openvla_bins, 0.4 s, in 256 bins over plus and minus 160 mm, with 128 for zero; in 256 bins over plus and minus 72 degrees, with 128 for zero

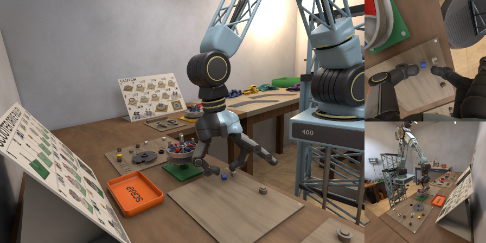R 117 136 596, 20 94 26, 97 -22 6, 25, tips 0 -25 158, 30 125 157, 0 23 161, -30 124 157. Base. Camera 321, -9 -96 -26

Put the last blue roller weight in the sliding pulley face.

127 134 129 128 127 128 17 128 132 128 128 128 128 128 121 128 128 128 128 128 128 128
